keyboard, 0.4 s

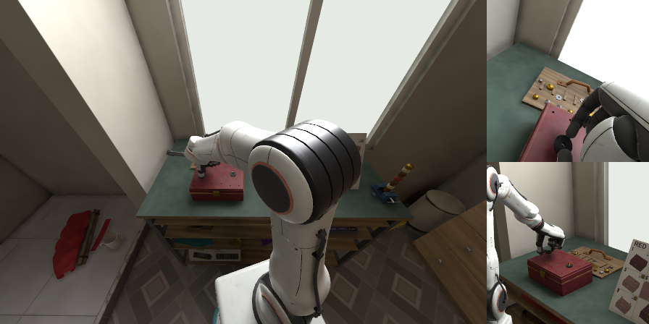R -197 586 573, -17 99 3, 9 -2 100, 10, tips 24 43 155, 25 87 157, 9 63 90, -14 60 80, -31 59 72. Base. Camera 709, 0 67 74, 100 0 0

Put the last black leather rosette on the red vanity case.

> f9 s1 x10
